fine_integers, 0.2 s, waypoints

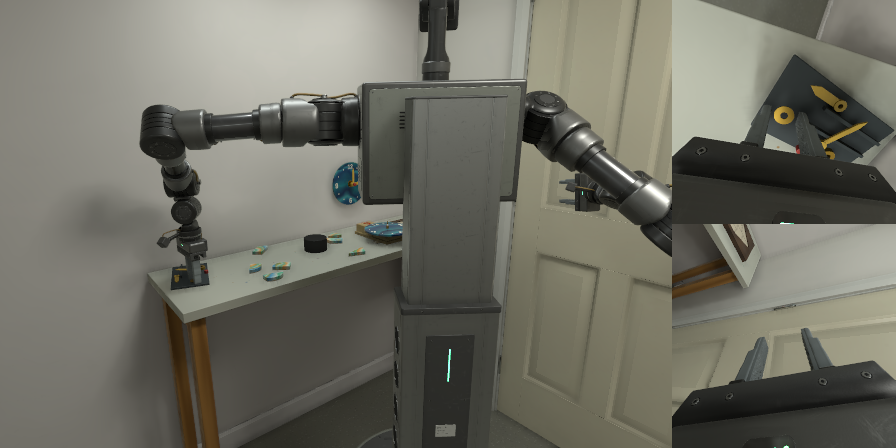R 310 -480 234, 97 16 -17, 17 3 99, 48. L 212 667 19, 0 0 -100, 79 62 0, 36. Base. Camera -994 248 504, 96 -1 -26, -1 -100 -2
31034,-47969,23375,12394,14674,12280,4772,21237,66706,1889,-13752,-28231,-38,3570,0,0,0

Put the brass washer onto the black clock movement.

31052,-47943,23392,12395,14674,12277,4772,21257,66615,1776,-13757,-28239,-48,3267,1,0,-1
